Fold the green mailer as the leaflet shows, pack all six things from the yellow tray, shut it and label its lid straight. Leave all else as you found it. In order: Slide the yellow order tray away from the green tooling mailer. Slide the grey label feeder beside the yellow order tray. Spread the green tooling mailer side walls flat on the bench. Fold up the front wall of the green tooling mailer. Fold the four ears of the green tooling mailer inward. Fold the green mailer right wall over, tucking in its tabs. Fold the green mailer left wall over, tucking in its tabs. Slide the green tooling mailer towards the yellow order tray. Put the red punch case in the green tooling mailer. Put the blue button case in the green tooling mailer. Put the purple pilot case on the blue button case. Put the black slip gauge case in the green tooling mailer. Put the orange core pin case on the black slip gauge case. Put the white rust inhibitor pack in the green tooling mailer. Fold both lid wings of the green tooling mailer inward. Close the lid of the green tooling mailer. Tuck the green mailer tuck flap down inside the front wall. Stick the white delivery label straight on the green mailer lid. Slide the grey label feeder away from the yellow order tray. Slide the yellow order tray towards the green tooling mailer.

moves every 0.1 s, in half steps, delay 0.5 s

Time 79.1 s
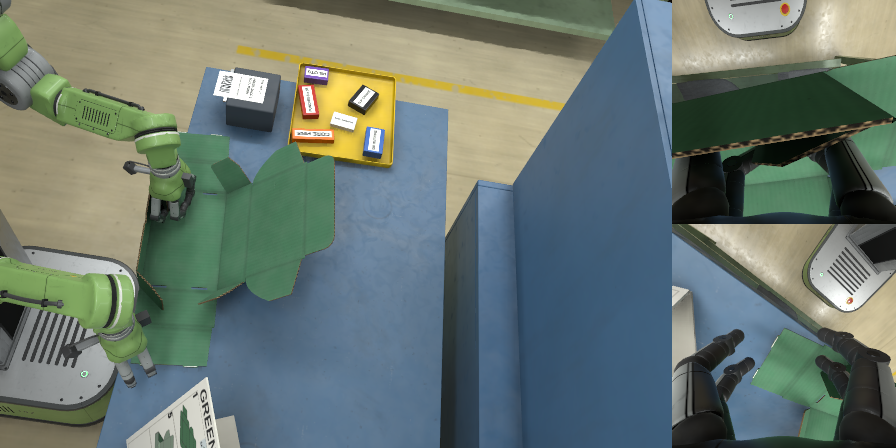C558 R445791355500600503443497582078t519449647i518543645m482544646r482458644e373748374 L454808440508600498523500597000t516492632i518477632m482502625r482515633e379753474

R485512606500442500500t500509494m500497500
R486516597500448500500t500507498r500502500
R488526576500460500500t500499502i500493498m500492498r500507498
R492536551502474499500t500502499i500499500m500499499r500500501
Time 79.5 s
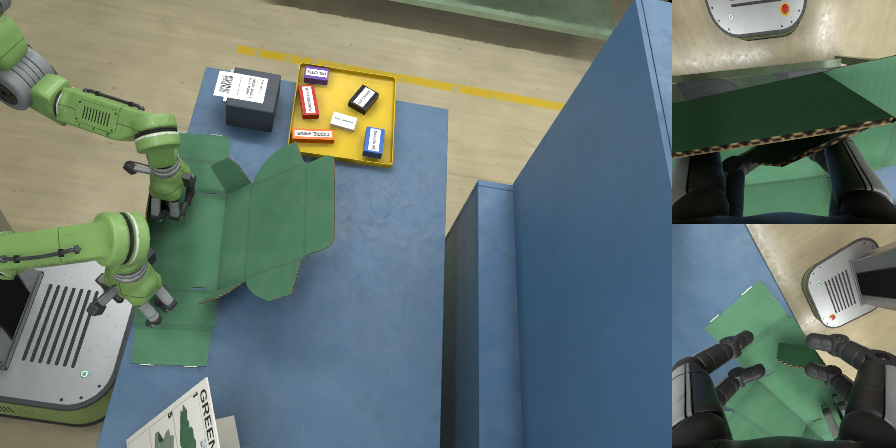C558 R446785377500600501414499552051t519461641i518528631m482529632r482472631e373745375 L454808440508600498523500597000t516492632i518477632m482502625r482515633e379753474

R494544525502486499500t500502499i500501501m500501500r500499501
R496544508i500503501r500497501
R498536501
R498522501502500499500
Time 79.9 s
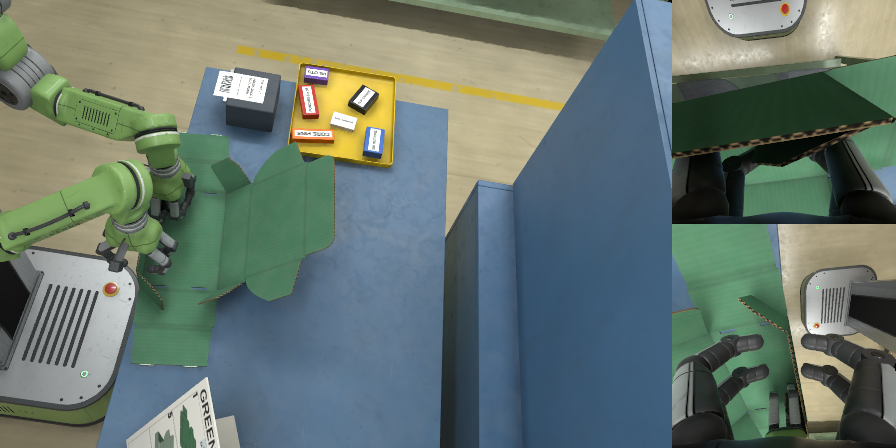C558 R443787399500600499401500513035t519473631i518525630m482526631r482475630e373745376 L454808440508600498523500597000t516492632i518477632m482502625r482515633e379753474

hold
R500502500
hold
R499500498
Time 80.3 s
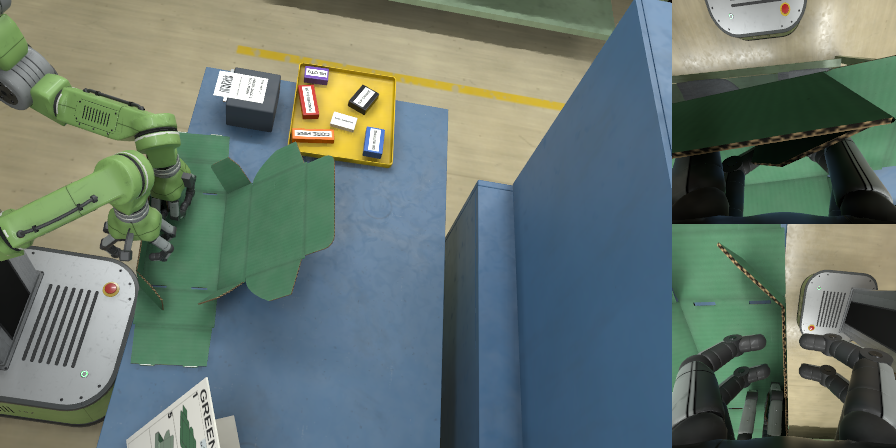C558 R442795406500600499400500500032t519475631i518524631m482524630r482476631e373748376 L454808440508600498523500597000t516492632i518477632m482502625r482515633e379753474

hold
hold
R499500498
hold
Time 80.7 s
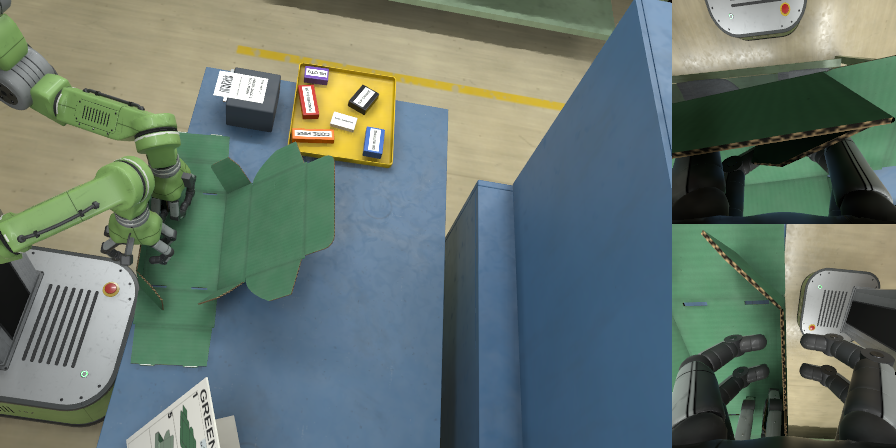C558 R441798406500600500400500500033t519476631i518524631m482525630r482475631e372749376 L454808440508600498523500597000t516492632i518477632m482502625r482515633e379753474

hold
R497500499t500502500i500498500m500499500r500502500
R497500497t500506500i500495500m500495500r500505500
Rr500505500
Ri500495500m500495500r500505500
Rt500502500i500495500m500495500r500505500
Ri500495500m500495500r500505500
Rt500502500i500495500m500495500r500505500
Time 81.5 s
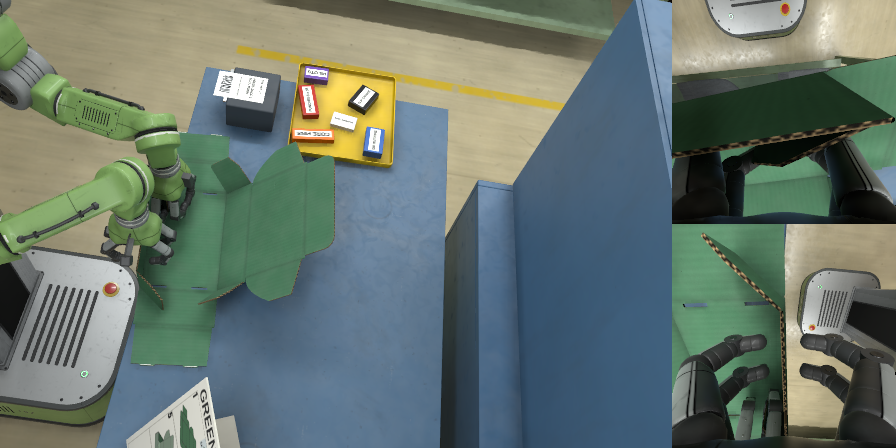C558 R441798406500600500400500500032t519476631i518524631m482525630r482476631e372749376 L454808440508600498523500597000t516492632i518477632m482502625r482515633e379753474

Rt500503500i500495500m500495500r500505500
Rt500504500i500495500m500495500r500505500
Rt500504500i500495500m500495500r500505500
Rt500504500i500495500m500495500r500505500
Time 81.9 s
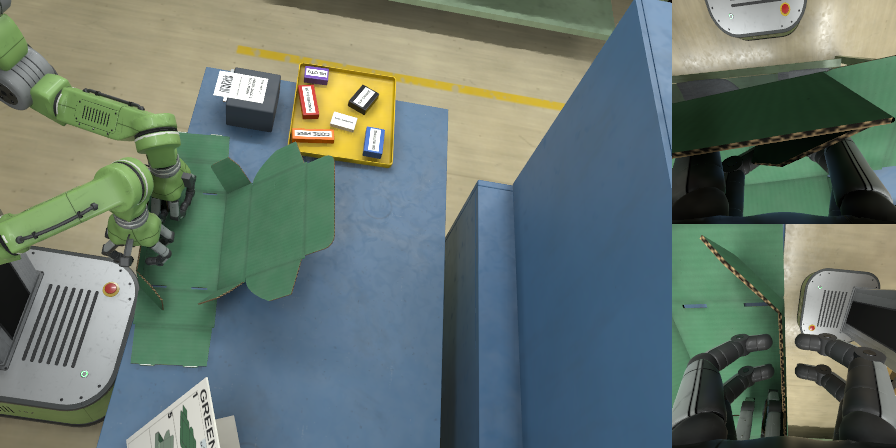C558 R441798405500600500400500500020t519482631i518518631m482519630r482482631e372749375 L454808440508600498523500597000t516492632i518477632m482502625r482515633e379753474

Rt500504500i500495500m500495500r500505500
Rt500504500i500495500m500495500r500503500 L496508501
R498502501t500505500i500499500m500496500r500500499 L496506501
R497502499t500505500m500501500 L496504499
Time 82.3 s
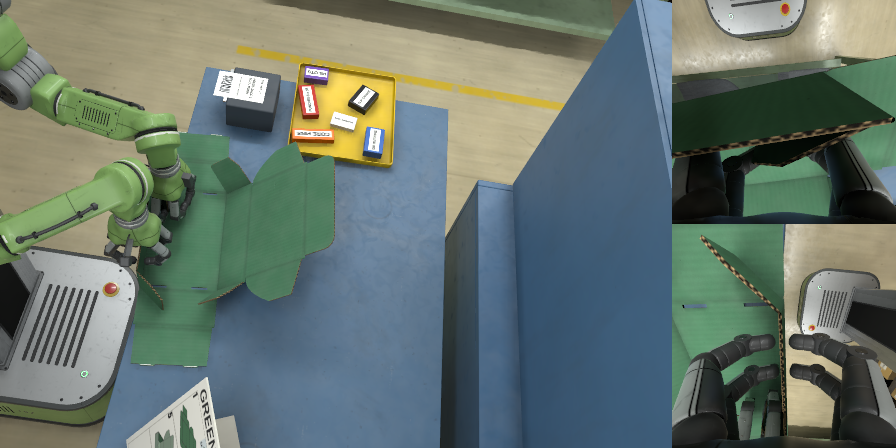C558 R441798405500600500400500500011t519485631i518512631m482513630r482488631e372749375 L454808440508600498523500597000t516492632i518477632m482502625r482515633e379753474

R495502497500502500500t500503497i500493496m500494496r500508496 L492502496502500499500
R487502494500506500500t500510491i500481486m500482486r500520487 L489502491502502499500
R478502492500508500500t500517485i500472476m500472476r500527478 L485502486501504497500
R474500492500508500500t499519484i500471474m500470473r500529475 L482504485499506498500
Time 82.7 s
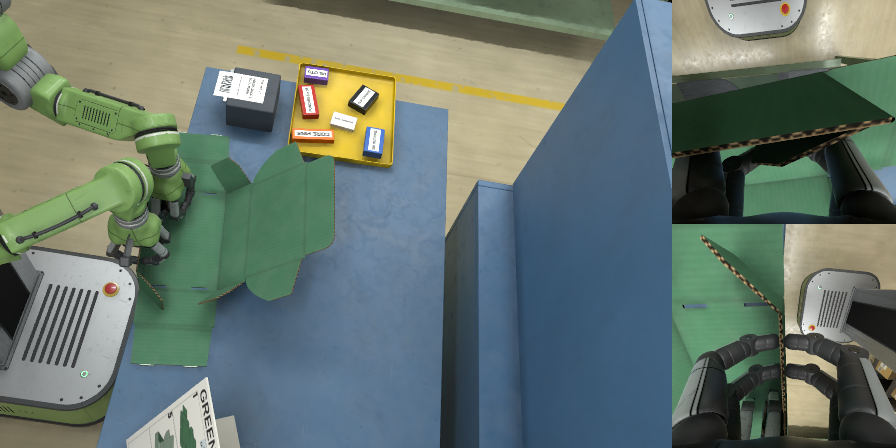C558 R441798405500600500400500500001t519490631i518507631m482508631r482491632e372749375 L454808440508600498523500597000t516492632i518477632m482502625r482515633e379753474

R474500492500508500500m500470474 L482504485500506500500
R476500491500510500500i500471475 L482504485502506499500
R478500491500510500500t501519485 L482504485502506499500
R481500494500508500500 L485504488500504500500
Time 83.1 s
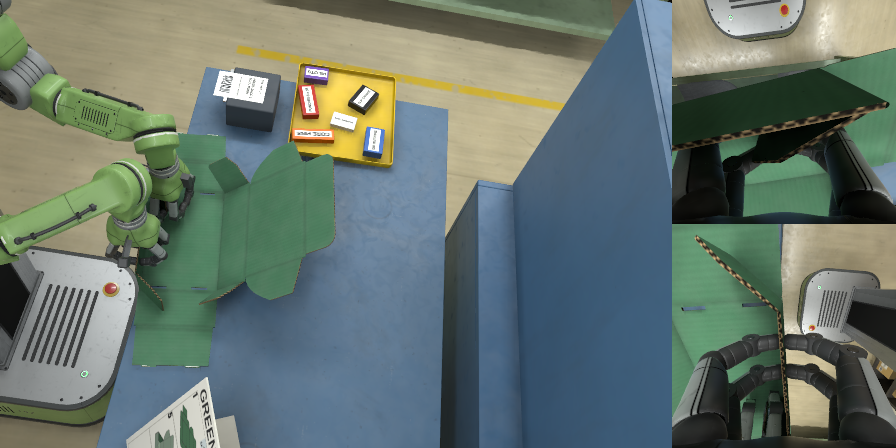C558 R440798405500600500400500502000t519492630i518506630m482508630r482493630e370749375 L453808439508600499525499597000t516492632i518477633m482502625r482515633e379753474

R486500496 L490502491500502500500
R493500498500504500500 L494502494
hold
hold
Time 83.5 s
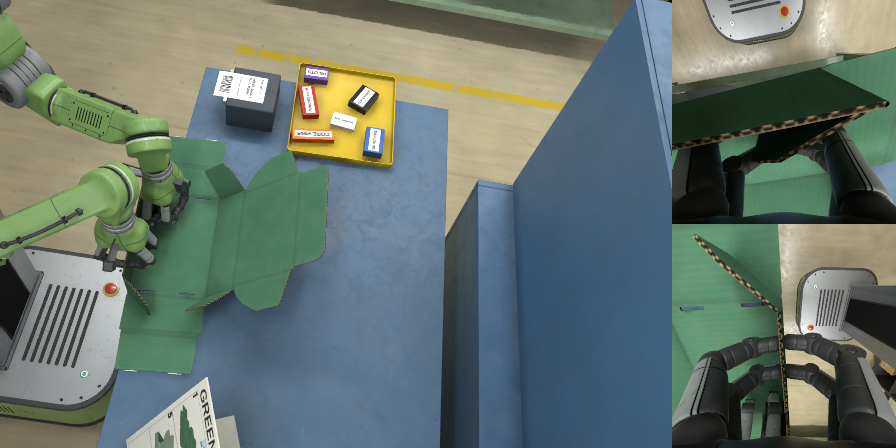C558 R435799402500600500400500508000t517492630i518506630m482507630r482493630e365749373 L450808436509600498530499595000t516492632i518477633m482502625r482515633e378753475

hold
R497498503500506500500
R493498504499508498500
R493500504499508498500
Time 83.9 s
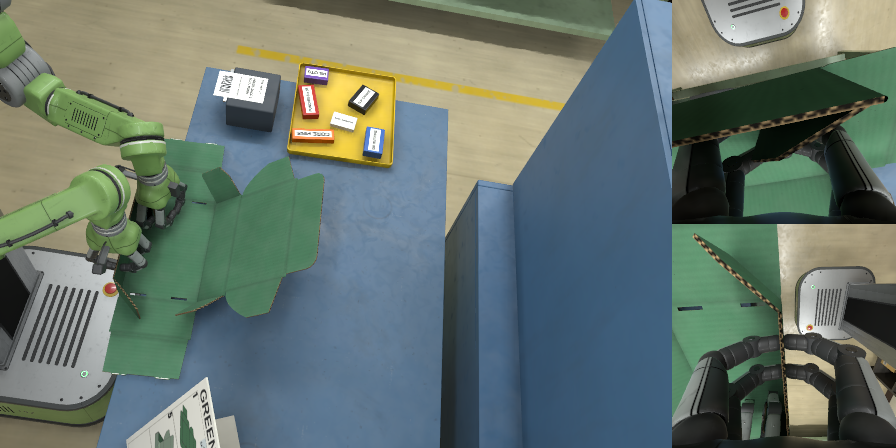C558 R432799401500600500401500511000t518492630i518506631m482507631r482493630e362749372 L449808434509600498534499594000t516492632i518477633m482502625r482515633e377753475

R495500504500508500500
R497498503500508500500
hold
hold
R501500502500502500500
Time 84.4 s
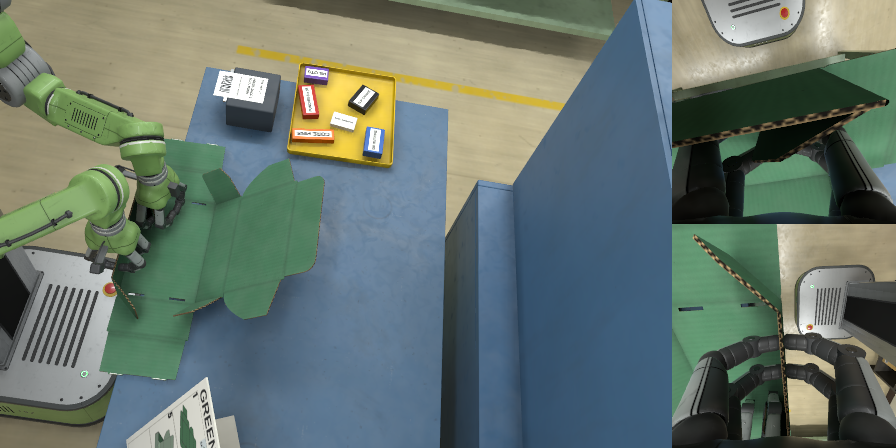C558 R431799401500600500401500513000t518492631i518506631m482507631r482493630e362749371 L448808434509600498534499594000t516492632i518477633m482502625r482515633e377753475

hold
Rt501515488i500477482m500476481r500524482
R503500501t500505497i500491495m500490495r500509495
R505500503t500499500i500500501m500500501r500500501
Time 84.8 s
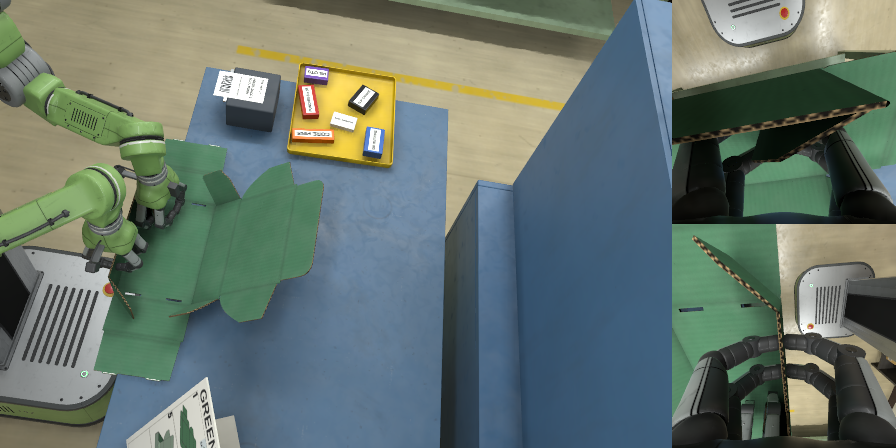C558 R430799402500600500401500516000t518492631i518506631m482507631r482493630e361749371 L448808434509600498534499594000t516492632i518477633m482502625r482515633e377753475

Rt500499500i500501500m500501500r500499500
Rt500498500i500502500m500502500r500498500
R503502501501500502500t500498499i500502499m500502499r500497499
R506502500t500495500i500507500m500505499r500494500
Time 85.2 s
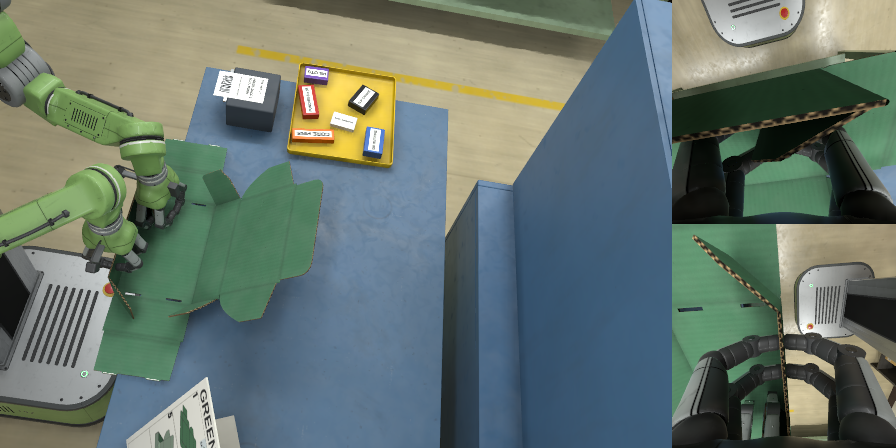C558 R430799402500600500401500516000t518492631i518506631m482507631r482493630e361749371 L448808434509600498534499594000t516492632i518477633m482502625r482515633e377753475

R509502497499500504500t500488500i500512499m500511498r500489500
R513504496500498506500t500485500i500516500m500518498r500485500
R515504495503496508500t500484501i500518500m500518500r500483500
R514504497503496509500t500486505i500519506m500517506r500482506
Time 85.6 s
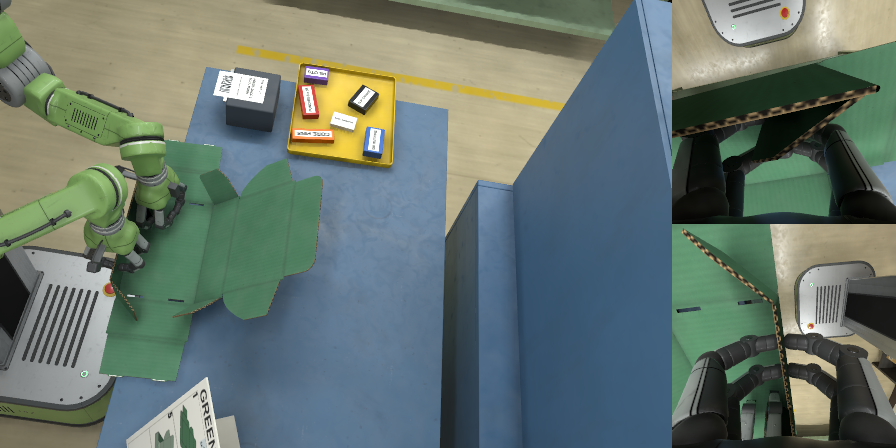C558 R431799402500600500401500516002t518489631i518507631m482510632r482492631e362749371 L448808434509600498534499594000t517491632i518477633m482502625r482515633e377753475

R514504497501496510500t500486511i500519513m500515513r500481513
R514504497501496508500t500488513i500511513m500509513r500489513
R513506496500498506500t500493509i500508509m500507510r500491509
R511510496500498506500
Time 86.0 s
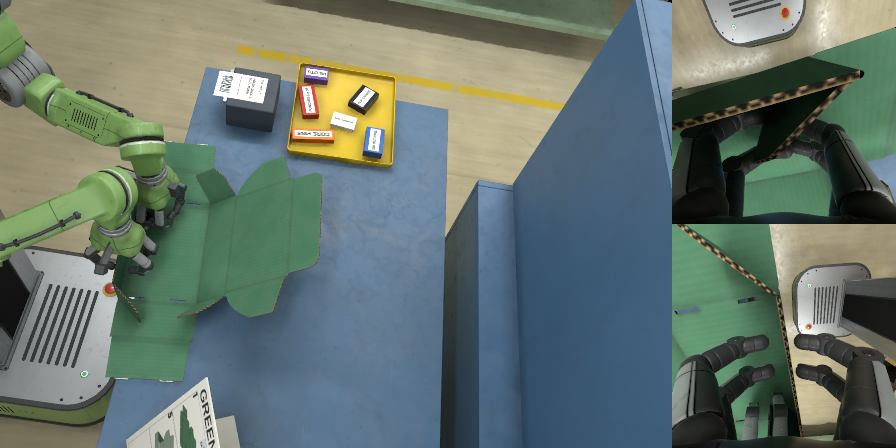C558 R433800401496600500401496515029t518476631i518521631m482524630r482479631e365749373 L448808434509600498533499594000t517491632i518477633m482502625r482515633e377753475

R508516497m500502502r500498502
R504522499501498502500
R502520499t500499500
R498518501
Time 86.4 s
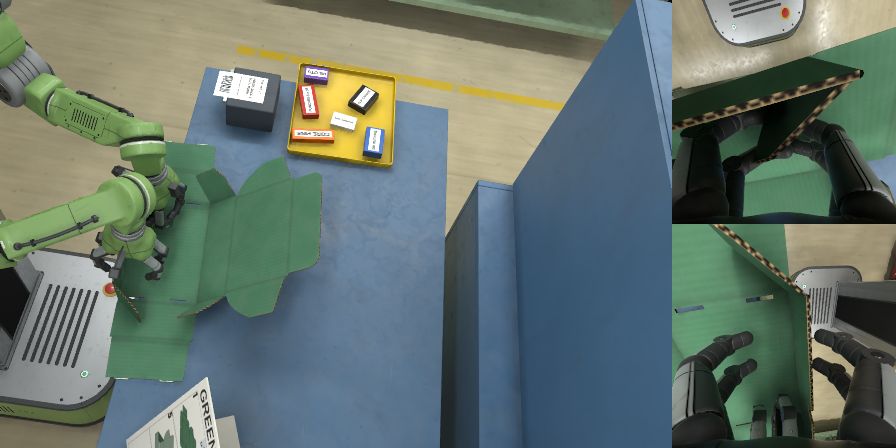C558 R437801401489599501401489512068t518458644i518542644m482541643r482459644e371749375 L448808434509600498533499594000t517491632i518477633m482502625r482515633e377753475

R496518501r500497501
Rt501497501
R496516499t501496501r500495502
Rt501495501r500494502
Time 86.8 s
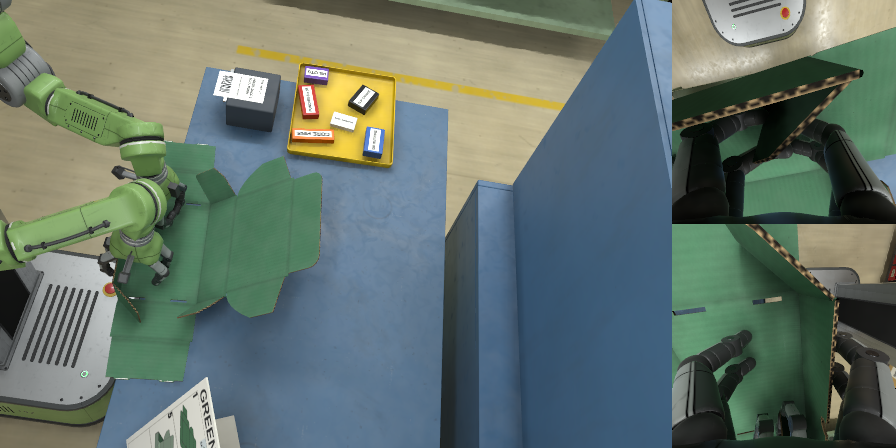C558 R439804400487599502402487511071t518457646i518544646m482544646r482458646e374749376 L448808434509600498533499594000t517491632i518477633m482502625r482515633e377753475

hold
Rt500494501r500493502 L504502507502496499500
Rt500493501r500492502 L509500514501492497500
Rr500491502 L514496523501488497500
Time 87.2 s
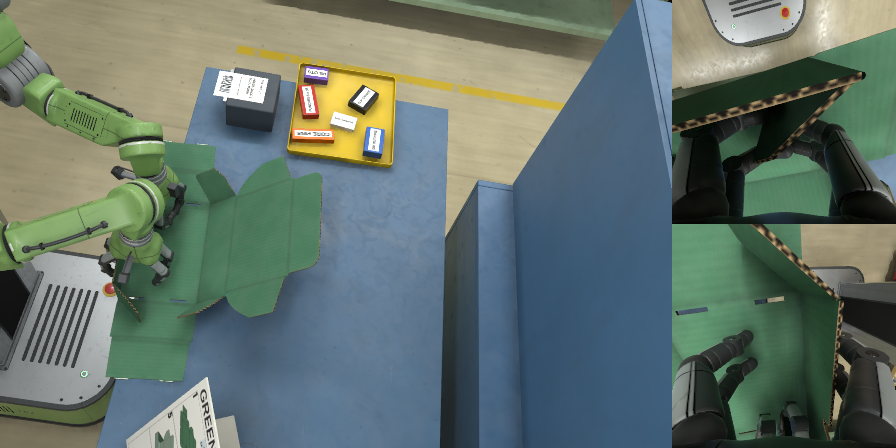C558 R439804400489599501401489511069t518459646i518544646m482544646r482459646e373750376 L448808434509600498533499594000t517491632i518477633m482502625r482515633e378753475

Rt500492500 L518496530501484497500
Rr500490501 L522496535500484500500
L522498535500484500500
Rt500494501r500489501 L524498534499484498500
L527496529499488498500
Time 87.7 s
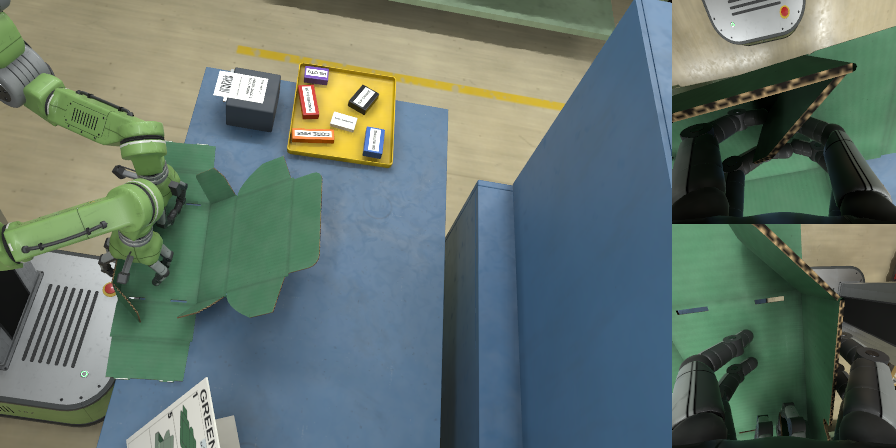C558 R439804400489599502401489511070t518458647i518544646m482544646r482459646e373750376 L449808435510600498531499595000t517491632i518477633m482502625r482515633e377753475

Rt500496501r500489501 L525498519500494500500
Rt500503500i500493500m500493500r500504501 L522500509500498500500
Rt500514499i500481498m500481498r500520498
Rt500524497i500469494m500469494r500534494
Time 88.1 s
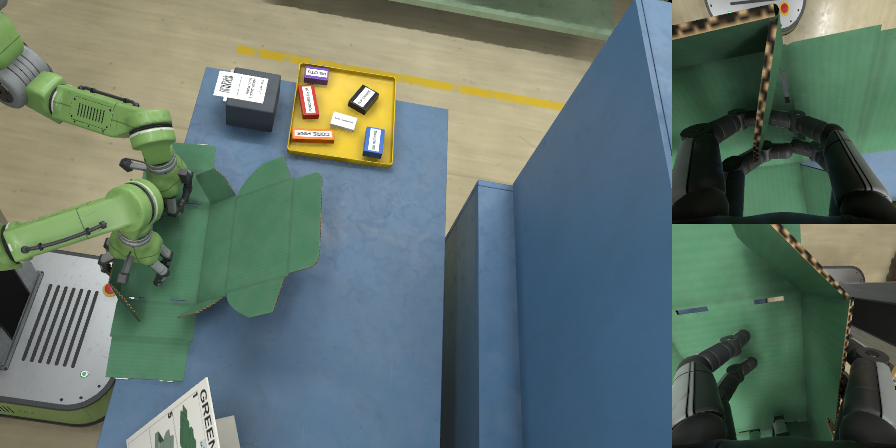C558 R439804400489599502401489511073t518455646i518544646m482544646r482458646e373750376 L453807442510599499520499598000t518490631i518477633m482502625r482515633e378753474

Rt500524496i500471491m500471491r500535491
Rt500515498i500484495m500483495r500512496
R497512499t500499501i500499499m500497499r500492502
Rt500489503i500510502m500507502r500483505
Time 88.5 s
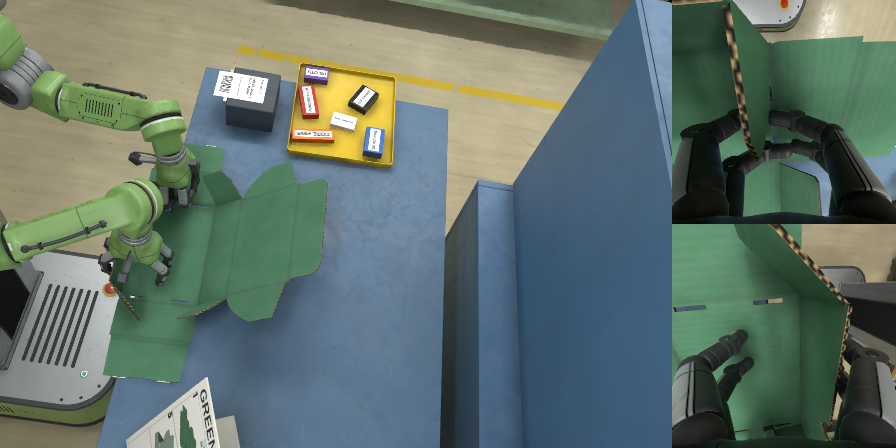C558 R439804400490599502401490511074t519452647i518543646m482543647r482454646e373750376 L457806446511599498514500599000t518490631i518477633m482502625r482515633e379753474

Rt500491500i500506495m500504494r500490496
Rt500492497i500506494m500505494r500493494 Lt500487486i500518495m500504498r500493497
Rt500482503i500517503m500517503r500482503 L499500503500498500500t500495495i500507499m500502499r500497499
Rt500478506i500518508m500518508r500482508 L499500503500496500500t500501500i500501500m500499500r500501500
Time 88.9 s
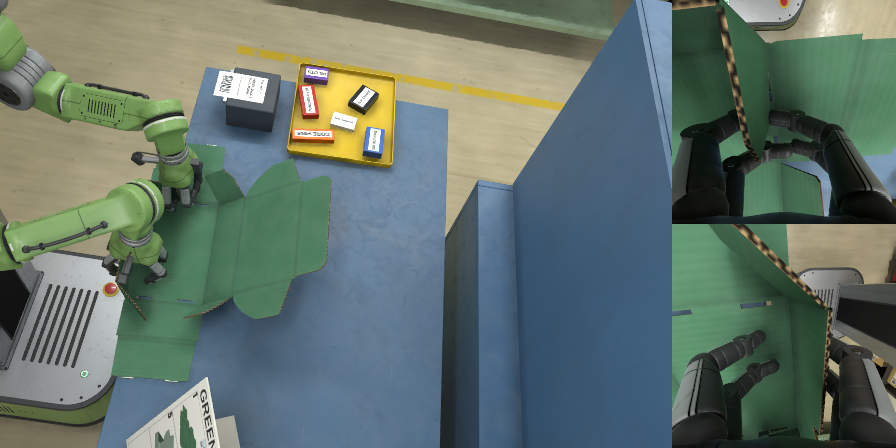C558 R438805400488599501401488511029t519474643i518520642m482522642r482487640e373750376 L458806446511599498514500599000t518490631i518477633m482502625r482515633e380753473

Rt500476507 L499502503500496500500t500501500i500499500
R500502500500500500500t500477504r500488504 L500500500500502500500t500502500i500499500m500498500r500502500
Rt500478503r500488503 Lt500502500i500498499m500497500r500503499
Rt500482500r500490501 Lt500507500i500496499m500493501r500505499
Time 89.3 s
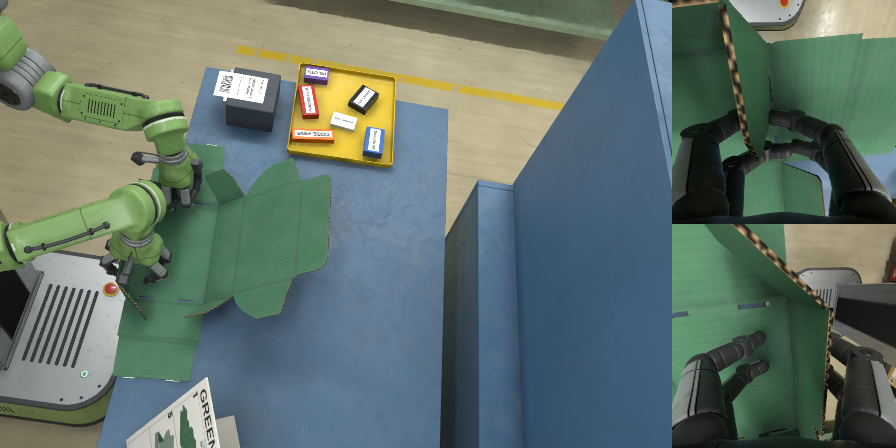C558 R438805400487599501401487511038t519473641i518527639m482526639r482474639e374750376 L458806446511599498514500599000t518490631i518477633m482502625r482515633e380753473

Lt500521500i500492498m500485503r500508498
Rt500490499 Lt500525501i500488504m500480504r500512499
Rt500496500 Lt500526500i500486512m500477504r500515504
R497516497500500506500t499500500 L500500500500496500500t500520499i500491512m500481502r500513506
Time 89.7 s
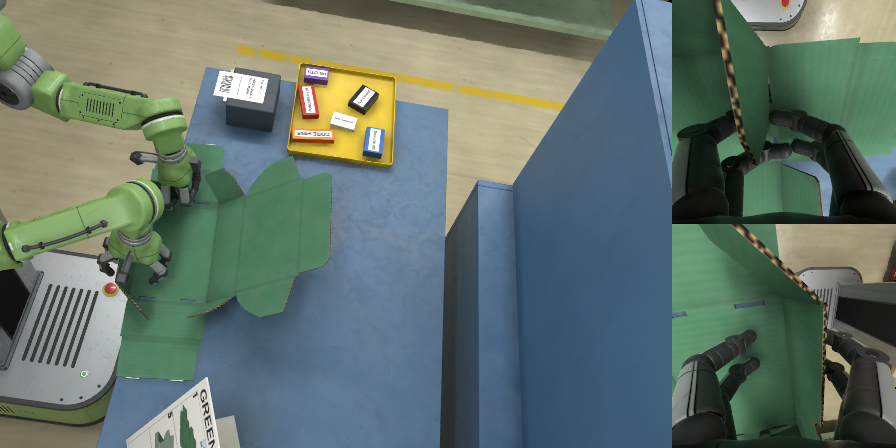C558 R438804401489599501401489512070t518459647i518545647m482544647r482460646e373750376 L457806447511599498513500599001t518492632i518475634m482501626r482516633e379753474

R499524496501500510500t500502500m500499500r500496501 L501502502500492500500i500495507r500507503
R498532494502498512500t500504500 L499508504502490499500t500506499r500501498
Rt500505500r500496501 L500510506502490499500i500495502r500497495
R492532496500500513500t500506500 L501510510502490499500i500495502m500499500r500496495
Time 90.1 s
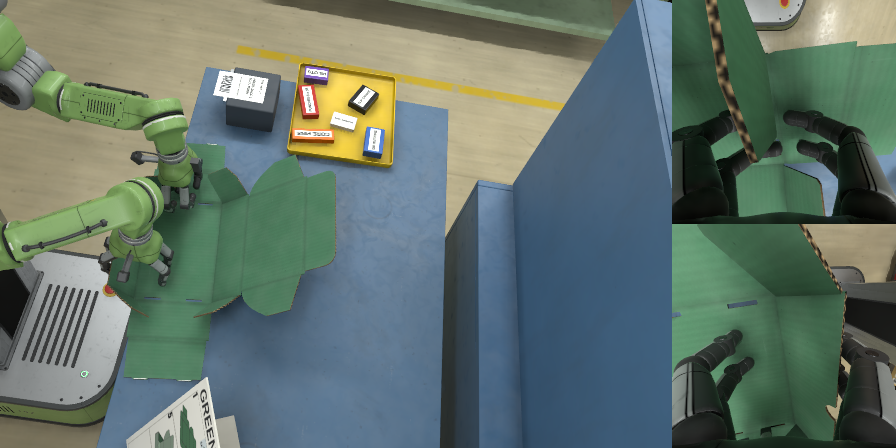C558 R439804401489599501401489511083t518445647i518545647m482545647r482455647e373750376 L458806447511599498514500599027t518511632i518468633m482488628r482524631e379753474

Rt500506500r500494501 L501510516502492499500i500495502
Rt500507501m500498500 L501508523504494499500i500496502
R491530497t500508501 L501504529
Rt500510501r500492502 L505500528
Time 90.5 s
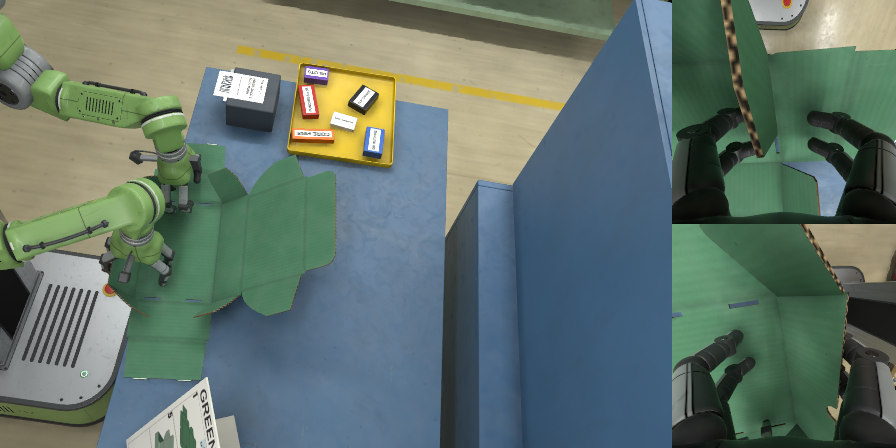C558 R439804401489599502401489511081t518447647i518545647m482545647r482456646e374749376 L458805447512599498509501600054t518531631i518461643m482470630r482535635e379753474

Rt500510501m500498500 L517494513503500497500i500507501
Rt500511501r500490502 L531484498503500495500i500507501
Rt500512501 L544474487502500493500i500505499
Rt500512501r500488502 L547470478500500494500i500504496
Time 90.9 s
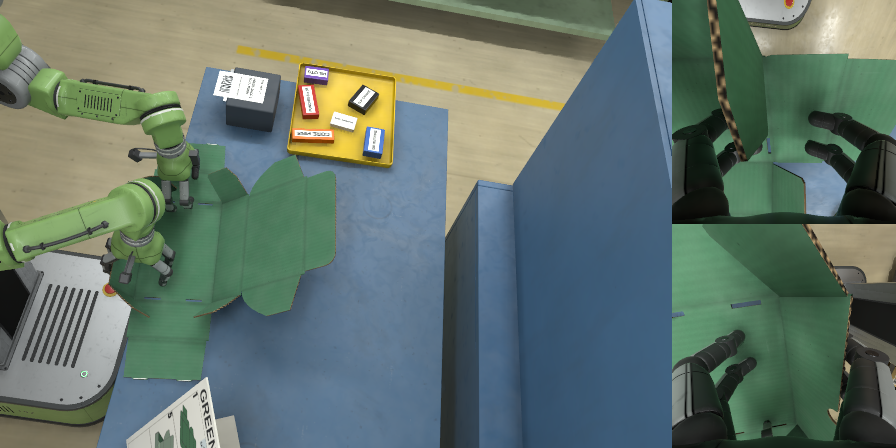C558 R440804400490599502401490511080t519449646i518545647m482545646r482458646e374750376 L457805450512599498504502600063t518531631i518453644m482469630r482531630e377753474

Rt500513500m500498500r500487501 L538472464501500496500i500504494
Rt500514500r500486501 L524476458i500504494
Rm500498501r500485501 L512482460i500504494
Rt500510500m500498501r500485501 L507490470i500504494
